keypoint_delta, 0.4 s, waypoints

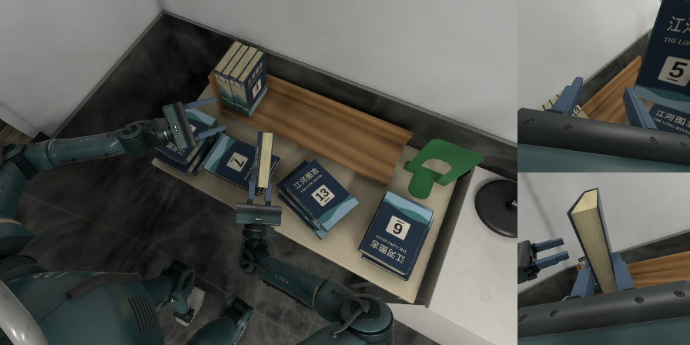R -40 705 280, 10 -30 95, 99 16 -5, 26. L -149 649 428, 93 6 36, 25 61 -75, 62. Base. Camera 1695, -6 92 38, 100 7 0

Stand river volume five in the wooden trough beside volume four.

R540496476496511499445484501 L499503501496509440536475410 B500501500
